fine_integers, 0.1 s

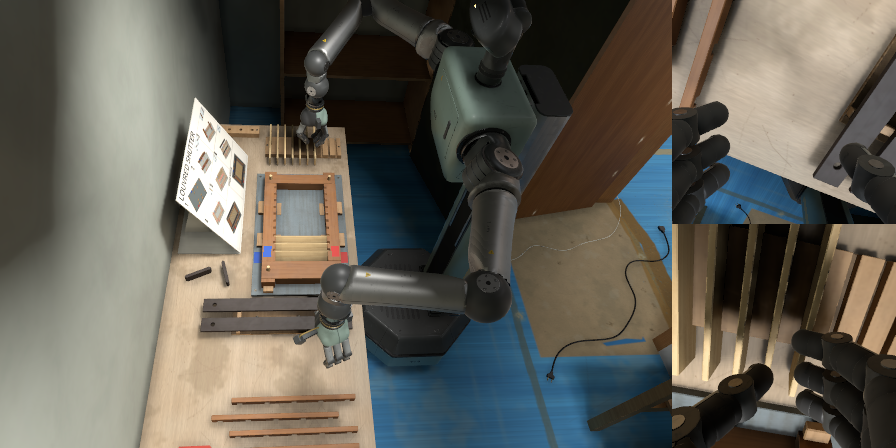R 464 -275 83, 3 1 -100, -96 -26 -3, 13, tips 0 -16 145, 23 14 147, 0 14 146, -23 14 146. L 454 505 135, 0 -1 -100, 36 -93 1, 72, tips 0 46 145, 23 -44 147, 0 -44 146, -23 -44 147. Base. Camera 565 969 1289, -11 -58 -81, -99 7 9
46442,-27543,8337,-24772,18900,-240,1299,0,-1634,14475,2303,1418,14660,0,1435,14620,-2303,1421,14648,45383,50475,13509,30812,5802,-81,7226,0,4643,14476,2303,-4389,14671,0,-4354,14648,-2303,-4421,14670,0,0,0

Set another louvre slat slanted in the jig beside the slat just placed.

45284,-32532,7534,-23436,21475,481,1305,0,-1588,14477,2303,1377,14663,0,1375,14628,-2303,1360,14678,45388,50478,13546,30814,5806,-74,7220,0,4686,14477,2303,-4459,14663,0,-4388,14650,-2303,-4526,14660,-1,-5,-1
